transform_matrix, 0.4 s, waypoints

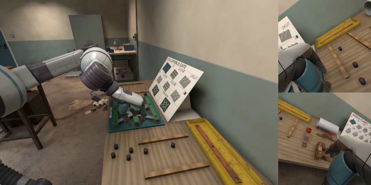R 629 -171 172, 0 0 -100, 100 0 0, 119, tips 21 -14 152, 30 130 154, 6 130 155. L 727 231 71, 7 2 -100, -94 -33 -7, 13, tips 21 -35 153, 23 -82 155, 8 -54 92. Camera 826 -196 424, -16 89 -43, 99 17 -2
right matrix: 0.000 1.000 -0.001 0.629 1.000 0.000 -0.001 -0.171 -0.001 -0.001 -1.000 0.172; gripper: 0.119; thumb: 0.021 -0.014 0.152; index: 0.030 0.130 0.154; middle: 0.006 0.130 0.155
left matrix: 0.333 -0.940 0.070 0.727 -0.943 -0.332 0.025 0.231 0.000 -0.074 -0.997 0.071; gripper: 0.013; thumb: 0.021 -0.035 0.153; index: 0.023 -0.082 0.155; middle: 0.008 -0.054 0.092

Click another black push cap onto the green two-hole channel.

right matrix: -0.001 1.000 -0.001 0.629 1.000 0.001 0.000 -0.171 0.000 -0.001 -1.000 0.171
left matrix: 0.331 -0.941 0.068 0.727 -0.944 -0.330 0.023 0.143 0.001 -0.072 -0.997 0.048; thumb: 0.022 -0.035 0.153; index: 0.023 -0.081 0.155
